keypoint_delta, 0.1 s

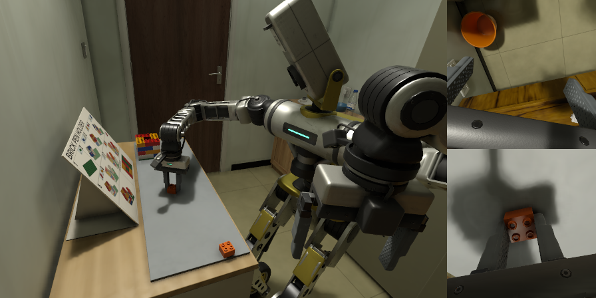R -150 504 708, 0 100 0, -99 0 16, 30. L 177 256 228, 0 100 0, 100 0 -10, 110. Base. Camera 1331, 3 43 90, 100 -6 0

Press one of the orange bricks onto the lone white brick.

R500499500470501505530501495 L500500500
